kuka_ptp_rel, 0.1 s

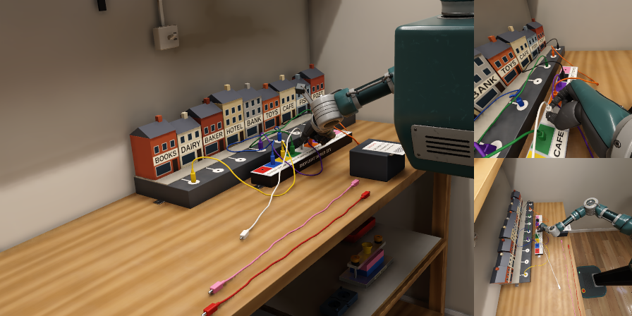R joints 68 61 -94 85 20 -63 159, 647 -449 62, 69 0 -72, 1 -100 0, 0, tips 15 36 124, 16 57 125, 6 45 63, -10 43 55, -22 42 50. Torso joints 693. Base. Camera -221 846 550, 62 -71 -32, -77 -64 -8

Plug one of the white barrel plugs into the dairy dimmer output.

PTP_REL {A1 -0.61, A2 -0.18, A3 0.03, A4 -0.32, A5 -0.87, A6 0.46, A7 1.10}
